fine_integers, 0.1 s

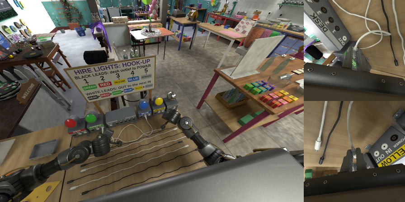R 517 -234 59, 43 -11 -90, 62 76 20, 11. L 459 215 115, 63 16 -76, -66 62 -42, 10. Base. Camera 127 -16 768, 65 -14 -75, -21 -98 0
51744,-23410,5851,9506,25087,717,1052,45907,21482,11497,-11120,21830,-2026,1025,0,0,0

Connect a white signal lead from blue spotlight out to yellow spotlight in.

52232,-22974,6224,7665,25474,1196,18,47094,16222,11777,-9584,22548,-2702,23,14,0,-1
